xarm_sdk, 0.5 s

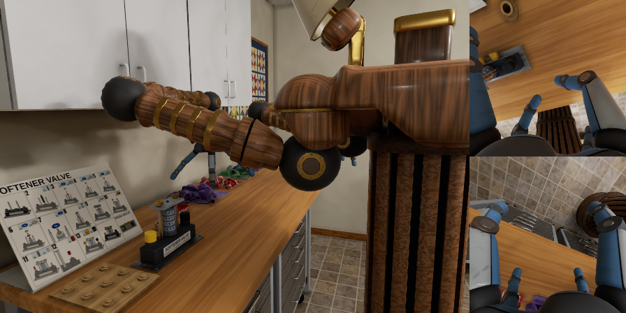R 248 -723 1132, 0 0 -100, 25 97 0, 195, tips 0 -110 179, 109 0 179, 0 109 179, -109 0 179. L 538 -63 1148, 0 0 -100, 54 -84 0, 46, tips 0 32 178, 146 0 157, 0 -33 178, -146 0 157. Base. Camera -104 876 1411, 50 -85 -15, -87 -50 -3
right.set_servo_cartesian([247.6, -723.0, 1132.5, 179.9, -0.1, 165.8])
right.set_gripper_position(850)
right.move_thumb(0.0, -109.6, 178.9)
right.move_index(109.4, 0.0, 179.0)
right.move_middle(0.0, 109.4, 179.0)
right.move_ring(-109.4, 0.0, 179.0)
left.set_servo_cartesian([538.3, -63.5, 1148.4, 179.8, 0.1, 32.5])
left.set_gripper_position(199)
left.move_thumb(0.0, 32.4, 178.5)
left.move_index(145.5, 0.1, 157.3)
left.move_middle(-0.3, -33.0, 178.4)
left.move_ring(-146.2, -0.1, 157.2)
base.move(0.0, 0.0, 0.0)

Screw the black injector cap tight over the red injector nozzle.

finish()
